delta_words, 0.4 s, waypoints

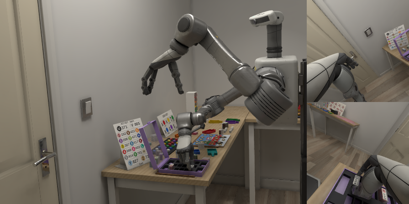R 146 571 1588, 19 98 -8, -40 1 -92, 17, tips 15 28 134, 16 74 135, 7 48 68, -11 46 60. L 30 154 1209, 0 100 0, 93 0 -36, 104, tips 9 10 133, 25 -112 135, 7 -113 135, -11 -113 131. Base. Camera 609, -1 16 99, 100 6 0

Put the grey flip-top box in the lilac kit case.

R up 1 tipaway 0 open 2t500499500i500501500m500500500r500499500 L right 0 tipaway 0 B500500500
